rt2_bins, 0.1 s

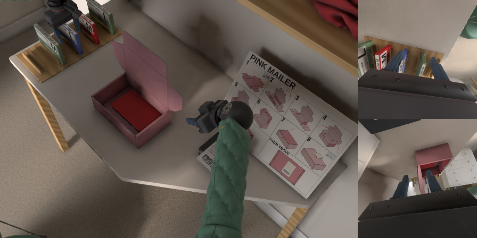R 842 -202 175, -5 71 -71, -100 -7 0, 45. L 729 376 177, 1 -3 -100, -100 -5 -1, 70. Base. Camera 347 -704 1185, 36 43 -82, 76 -65 0

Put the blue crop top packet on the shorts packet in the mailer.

0 128 128 128 128 128 128 150 133 147 128 129 129 128 93 128 128 128
